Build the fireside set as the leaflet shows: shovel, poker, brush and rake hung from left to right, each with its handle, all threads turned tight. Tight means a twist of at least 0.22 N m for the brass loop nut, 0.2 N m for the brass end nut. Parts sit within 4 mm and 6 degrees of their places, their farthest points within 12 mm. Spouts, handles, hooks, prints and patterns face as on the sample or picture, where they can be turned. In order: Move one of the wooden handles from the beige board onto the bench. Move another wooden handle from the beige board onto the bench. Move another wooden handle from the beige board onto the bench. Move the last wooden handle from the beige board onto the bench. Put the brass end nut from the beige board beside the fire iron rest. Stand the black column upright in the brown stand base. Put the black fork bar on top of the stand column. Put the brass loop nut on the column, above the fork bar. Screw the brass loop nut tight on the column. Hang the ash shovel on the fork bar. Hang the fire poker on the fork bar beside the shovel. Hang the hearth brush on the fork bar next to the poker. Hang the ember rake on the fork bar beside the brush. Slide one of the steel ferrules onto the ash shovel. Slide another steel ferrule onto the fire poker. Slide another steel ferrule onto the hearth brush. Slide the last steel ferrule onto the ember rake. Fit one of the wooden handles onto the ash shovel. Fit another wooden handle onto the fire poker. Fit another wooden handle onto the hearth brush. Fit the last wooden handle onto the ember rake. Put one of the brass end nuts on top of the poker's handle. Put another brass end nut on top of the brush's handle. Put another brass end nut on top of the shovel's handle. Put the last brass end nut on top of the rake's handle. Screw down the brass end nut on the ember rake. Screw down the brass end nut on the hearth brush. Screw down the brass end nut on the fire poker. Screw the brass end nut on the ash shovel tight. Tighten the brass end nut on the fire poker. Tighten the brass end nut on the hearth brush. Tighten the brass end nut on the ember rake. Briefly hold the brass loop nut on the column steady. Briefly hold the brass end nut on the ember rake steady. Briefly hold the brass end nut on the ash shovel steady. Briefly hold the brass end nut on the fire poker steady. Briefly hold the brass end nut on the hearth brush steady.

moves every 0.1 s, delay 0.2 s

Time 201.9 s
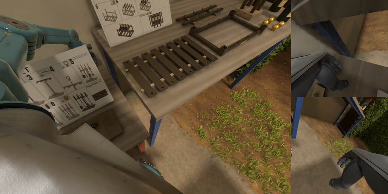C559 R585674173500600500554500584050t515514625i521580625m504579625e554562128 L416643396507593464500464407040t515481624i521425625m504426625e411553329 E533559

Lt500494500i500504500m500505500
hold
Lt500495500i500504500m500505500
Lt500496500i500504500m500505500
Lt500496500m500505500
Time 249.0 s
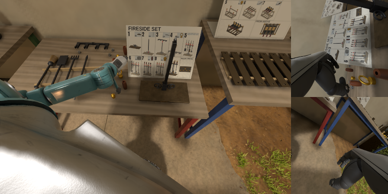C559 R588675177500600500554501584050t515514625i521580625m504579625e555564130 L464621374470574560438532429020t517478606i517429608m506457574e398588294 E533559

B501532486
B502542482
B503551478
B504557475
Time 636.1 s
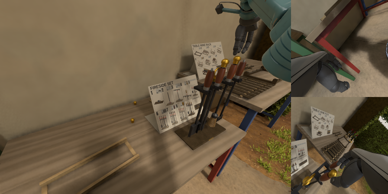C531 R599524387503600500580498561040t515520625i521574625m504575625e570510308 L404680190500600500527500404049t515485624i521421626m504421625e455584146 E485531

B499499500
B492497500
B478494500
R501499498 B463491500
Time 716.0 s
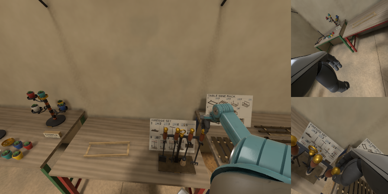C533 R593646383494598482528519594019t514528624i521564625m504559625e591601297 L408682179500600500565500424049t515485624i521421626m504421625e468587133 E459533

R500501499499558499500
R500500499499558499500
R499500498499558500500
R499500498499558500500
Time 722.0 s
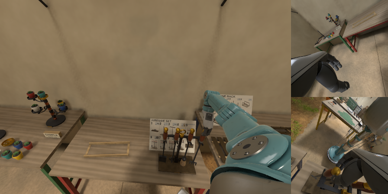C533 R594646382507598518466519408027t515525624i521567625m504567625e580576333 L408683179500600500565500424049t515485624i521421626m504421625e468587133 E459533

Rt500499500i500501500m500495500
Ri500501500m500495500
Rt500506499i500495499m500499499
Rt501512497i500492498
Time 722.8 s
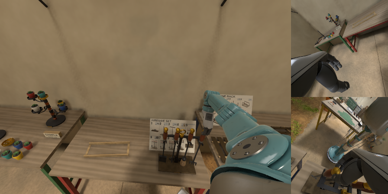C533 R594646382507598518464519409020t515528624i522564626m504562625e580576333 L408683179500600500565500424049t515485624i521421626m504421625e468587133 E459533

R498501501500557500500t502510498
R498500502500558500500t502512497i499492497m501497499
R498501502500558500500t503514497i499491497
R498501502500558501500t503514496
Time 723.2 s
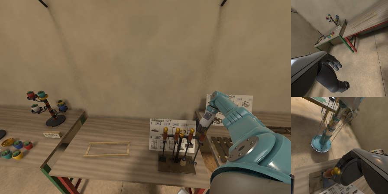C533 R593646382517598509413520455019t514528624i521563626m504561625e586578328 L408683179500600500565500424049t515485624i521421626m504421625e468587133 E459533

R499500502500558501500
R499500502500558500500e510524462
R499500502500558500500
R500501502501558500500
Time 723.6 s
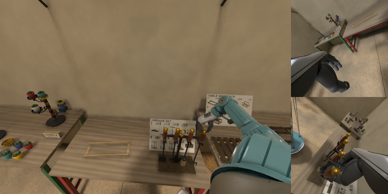C533 R593646383518598493409520536019t514528624i521563625m504561625e597585312 L408683179500600500565500424049t515485624i521421626m504421625e468587133 E459533

R500501502501558500500
R500501502500558500500
R501501502500558500500e483521492
R501501502500558500500
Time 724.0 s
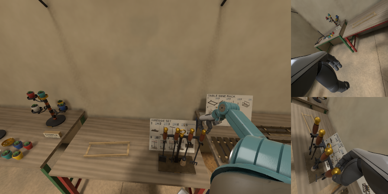C533 R593646383507598482467519592019t514528624i521563625m504561625e597594299 L408682179500600500565500424049t515485624i521421626m504421625e468587133 E459533

R500500501500559499500t505514497
R500501500500558499500
R501501500500558499500
R501501500499558500500
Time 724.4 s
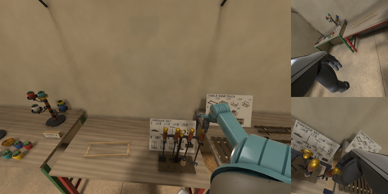C533 R593646383490598483547520586019t514528624i521563625m504561625e589602298 L408683179500600500565500424049t515485624i521421626m504421625e468587133 E459533

R500501499499558500500
R499501499499558499500
R499500498499558499500
R498500498499558500500
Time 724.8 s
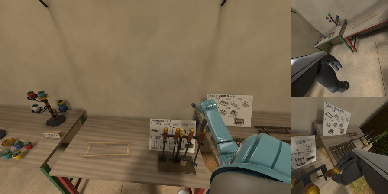C533 R594646384480598497596520522019t516528625i521564625m504561625e576606307 L408683179500600500565500424049t515485624i521421626m504421625e468587133 E459533

R498501498499558500500
R497500498498558500500e484474535
R497500498498558500500
R497500498499558500500
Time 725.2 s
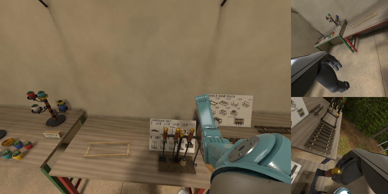C533 R594646383484598512579520442019t516528625i521564625m504561625e564601321 L408683179500600500565500424049t515485624i521421626m504421625e468587133 E459533

R497500499500554500500
R497500499499534500500
R499500500
R500500500500502499500
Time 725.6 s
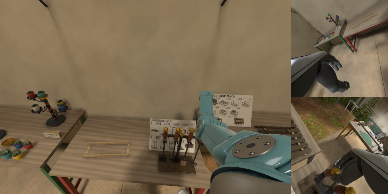C533 R594646383497598519511520403019t516528625i521564625m504561625e563588333 L408682179500600500565500424049t515485624i521421626m504421625e468587132 E459533

hold
R500500500
hold
Rt501510497i500493498
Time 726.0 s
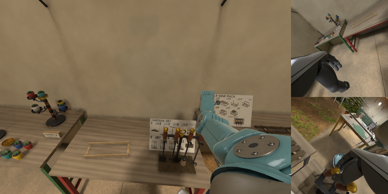C533 R594646382500598519500519402019t516528625i521564626m504561625e563586335 L408682179500600500565500424049t515485624i521421626m504421625e468587132 E459533

Rt500503499i500497499m500499499
Rt500499500i500501500m500501500
Rt500499500
Rt500498500i500502500m500502500
Rt500498500i500502500m500503500
Rt500495500i500506500m500508500
Rm500508500
hold
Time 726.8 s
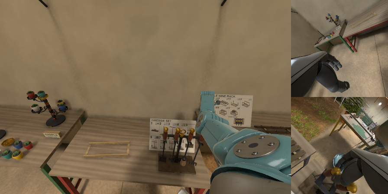C533 R594646382500598519500519402026t516525625i522567626m504565625e563586335 L408682179500600500565500424049t515485624i521421626m504421625e468587132 E459533

hold
R500499500500496500500
R501496501500477500500
R502494502500455500500
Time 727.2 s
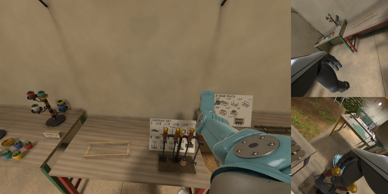C533 R594646383500598519500519402035t516522625i522572626m504572625e563586335 L408682179500600500565500424049t515485624i521421626m504421625e468587132 E459533

R501495502500444500500
R501498502500442500500
R501500502500442500500
R500501502500442500500
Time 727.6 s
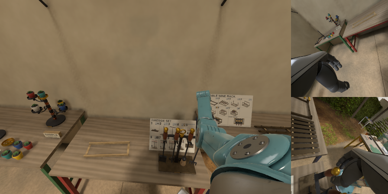C533 R594644383489598516559519422035t516522625i522572626m504572625e562595328 L408682179500600500565500424049t515485624i521421626m504421625e468587132 E459533

R499501502499442501500
R500500502499443500500
R499500502500443500500
R498500502500442501500
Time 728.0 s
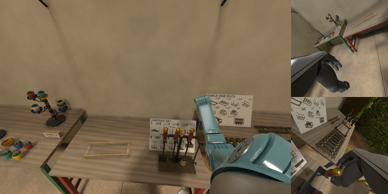C533 R594644383481598501598519493035t516522625i522572626m504572625e569605315 L408682179500600500565500424049t515485624i521421626m504421625e468587132 E459533

R498499502500442501500
R499499502500443501500
R499500501501443501500
R498500500501443501500
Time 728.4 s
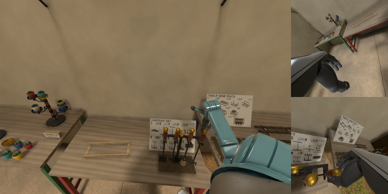C533 R593644384487598486570519569035t516522625i522572626m504572625e580606303 L408682179500600500565500424049t515485624i521421626m504421625e468587132 E459533

R498499500500443501500
R499499500500443501500
R499500499500443501500
R500500499500442501500
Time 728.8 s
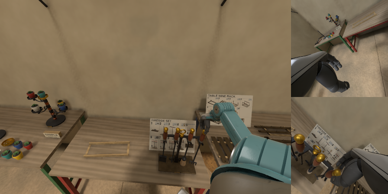C533 R592644383502598480495520598035t516522625i522572626m504572625e592600298 L408682179500600500565500424049t515485624i521421626m504421625e468587133 E459533

R500499499500442501500
R499499498501442501500
R499499498501442500500
R500500498500442500500
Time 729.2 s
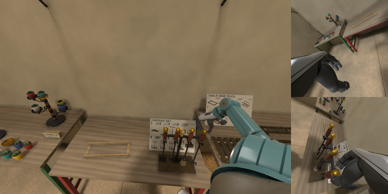C533 R592644383515598488423520561035t516522625i522572626m504572625e597590305 L408682179500600500565500424049t515485624i521421626m504421625e468587132 E459533

R501500498500442500500
R502499498500442500500
R503499498500442500500
R503500498500442500500
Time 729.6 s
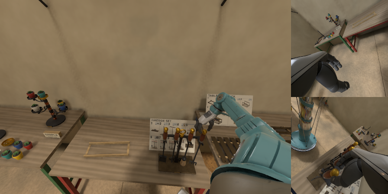C533 R593644382519598503403519483035t516522625i522572626m504572625e593581320 L408682179500600500565500424049t515485624i521421626m504421625e468587132 E459533

R502504499500442500500
R501507500500446500500t500504500i499496500m500497500
R501505500500466500500t500507500i499494500m500495500
R501502500500487500500i500494500
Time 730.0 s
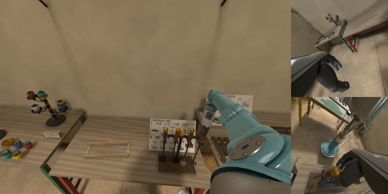C533 R593645382510598516448519417035t516522625i522572626m504572625e582575332 L408682179500600500565500424049t515485624i521421626m504421625e468587132 E459533

R500501500t499505500i500493500m500495500
Rt499505500i500493500m500495500
Rt499500500i500499499m500495500
Rm500495500
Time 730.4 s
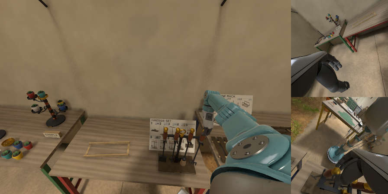C533 R593646382506598518466519408023t515528625i521565626m504565625e580575333 L408682179500600500565500424049t515485624i521421626m504421625e468587133 E459533

Rt500500499m500498500
Rt501508498i500493499m500500499
Rt501513497i500490498m500499499
R500500500500503500500
R499500500500522500500i499491498m500498499
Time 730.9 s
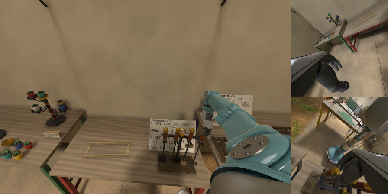C533 R593646382506598518466519408021t515527624i521564625m504562625e580576333 L408682179500600500565500424049t515485624i521421626m504421625e468587132 E459533

R498500501500543500500
R498500501500554500500
R498501501500556500500t502512497m500497499
R498501501500556500500t503513497i499491497
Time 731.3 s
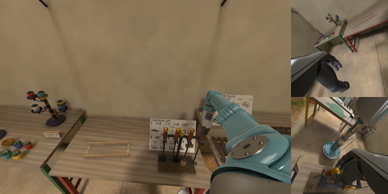C533 R593646382512598515439519423019t514528624i522564626m504562625e581575333 L408682179500600500565500424049t515485624i521421626m504421625e468587132 E459533

R498500502500556500500t503514497i499490497
R498500502500556500500t503515496i499489497m500497499
R498500502500556501500
R499501502500556501500t504516496
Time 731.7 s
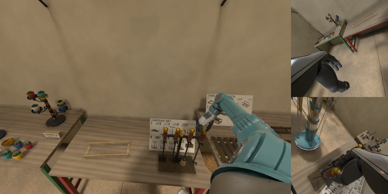C533 R593646383520598502402520492019t514528625i521563626m504562625e592581321 L408682179500600500565500424049t515485624i521421626m504421625e468587132 E459533

R500501502500556500500
R500501502500556500500e502520470
R500501502500556500500
R500501502500556500500
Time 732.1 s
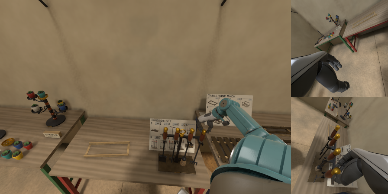C533 R593646383515598487427520566019t514528625i521563626m504562625e599588306 L408682179500600500565500424049t515485624i521421626m504421625e468587133 E459533

R500501502500556500500
R501501502500556500500e480521495
R501501501500556499500
R500501501500556499500
